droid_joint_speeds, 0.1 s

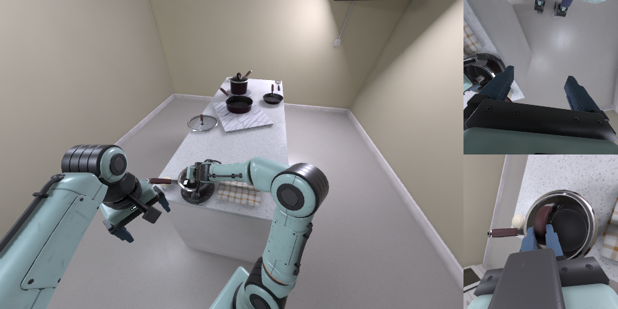R joints -7 -1 -11 122 -70 15 90, 450 -280 1058, 71 -9 -69, -49 -77 -41, 21. L joints -49 21 1 73 -17 98 49, 294 -43 1209, 0 0 -100, 0 100 0, 94. Torso joints 333. Camera 10 -61 1623, 48 -54 -69, -75 -67 0

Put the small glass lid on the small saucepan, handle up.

[-0.01, 0.00, 0.01, -0.01, -0.06, 0.03, 0.09, 0.78, 0.00, 0.00, 0.00, 0.00, 0.00, 0.00, 0.00, 0.00, 0.000]
